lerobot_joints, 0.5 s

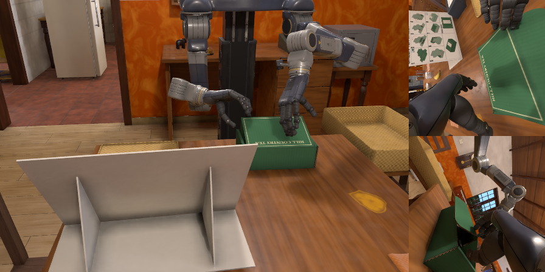R joints -2 10 22 103 75 -87 -99, 477 -102 879, 61 47 -63, -4 82 57, 45, tips 15 17 125, 21 76 125, 4 77 125, -12 78 122, -28 79 109. L joints 16 80 -73 73 58 -80 -20, 602 55 909, 23 45 -86, -45 84 32, 96, tips 15 9 124, 21 -102 126, 4 -102 126, -12 -102 122, -27 -99 105. Torso joints 499. Base. Camera 1495 -330 1304, -90 10 -43, 11 99 0
{"right_j1.pos": -2.5, "right_j2.pos": 10.1, "right_j3.pos": 22.0, "right_j4.pos": 103.2, "right_j5.pos": 74.6, "right_j6.pos": -87.0, "right_j7.pos": -98.6, "right_grip.pos": 47, "right_thumb_x.pos": 14.7, "right_thumb_y.pos": 16.7, "right_thumb_z.pos": 124.6, "right_index_x.pos": 21.1, "right_index_y.pos": 76.3, "right_index_z.pos": 125.3, "right_middle_x.pos": 3.8, "right_middle_y.pos": 76.9, "right_middle_z.pos": 125.4, "right_ring_x.pos": -12.2, "right_ring_y.pos": 77.9, "right_ring_z.pos": 122.1, "right_little_x.pos": -27.7, "right_little_y.pos": 79.4, "right_little_z.pos": 109.0, "left_j1.pos": 15.8, "left_j2.pos": 79.7, "left_j3.pos": -73.1, "left_j4.pos": 72.7, "left_j5.pos": 58.4, "left_j6.pos": -79.6, "left_j7.pos": -20.1, "left_grip.pos": 100, "left_thumb_x.pos": 15.4, "left_thumb_y.pos": 8.7, "left_thumb_z.pos": 123.9, "left_index_x.pos": 20.8, "left_index_y.pos": -101.7, "left_index_z.pos": 125.5, "left_middle_x.pos": 3.9, "left_middle_y.pos": -102.3, "left_middle_z.pos": 125.5, "left_ring_x.pos": -12.3, "left_ring_y.pos": -102.4, "left_ring_z.pos": 121.6, "left_little_x.pos": -27.3, "left_little_y.pos": -98.9, "left_little_z.pos": 105.1, "t1.pos": 499.2, "forward.pos": 0.0, "left.pos": 0.0, "turn_left.pos": 0.0}

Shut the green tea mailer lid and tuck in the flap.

{"right_j1.pos": -2.7, "right_j2.pos": 8.2, "right_j3.pos": 21.9, "right_j4.pos": 102.4, "right_j5.pos": 75.2, "right_j6.pos": -85.8, "right_j7.pos": -101.0, "right_grip.pos": 46, "right_thumb_x.pos": 14.6, "right_thumb_y.pos": 16.7, "right_thumb_z.pos": 124.9, "right_index_x.pos": 21.2, "right_index_y.pos": 75.2, "right_index_z.pos": 125.4, "right_middle_x.pos": 3.8, "right_middle_y.pos": 77.1, "right_middle_z.pos": 125.5, "right_ring_x.pos": -12.1, "right_ring_y.pos": 77.9, "right_ring_z.pos": 122.0, "right_little_x.pos": -27.8, "right_little_y.pos": 79.6, "right_little_z.pos": 109.0, "left_j1.pos": 0.7, "left_j2.pos": 82.9, "left_j3.pos": -80.6, "left_j4.pos": 55.3, "left_j5.pos": 54.2, "left_j6.pos": -86.3, "left_j7.pos": -16.3, "left_grip.pos": 100, "left_thumb_x.pos": 15.5, "left_thumb_y.pos": 8.8, "left_thumb_z.pos": 124.6, "left_index_x.pos": 20.7, "left_index_y.pos": -101.6, "left_index_z.pos": 125.5, "left_middle_x.pos": 4.0, "left_middle_y.pos": -101.9, "left_middle_z.pos": 125.5, "left_ring_x.pos": -12.3, "left_ring_y.pos": -102.8, "left_ring_z.pos": 121.5, "left_little_x.pos": -27.7, "left_little_y.pos": -101.6, "left_little_z.pos": 103.6, "t1.pos": 499.3, "forward.pos": 0.2, "left.pos": 0.0, "turn_left.pos": 0.0}
